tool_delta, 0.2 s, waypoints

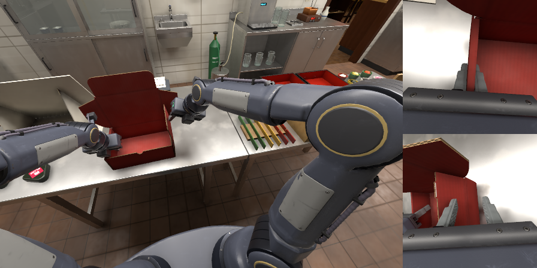R -91 423 459, -49 79 38, 87 44 21, 45. L -352 525 393, -10 89 45, 97 -1 24, 9. Base. Camera 548, 0 74 67, 100 0 0

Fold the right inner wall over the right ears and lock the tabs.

R490478520496504497501 L498501505500502501491
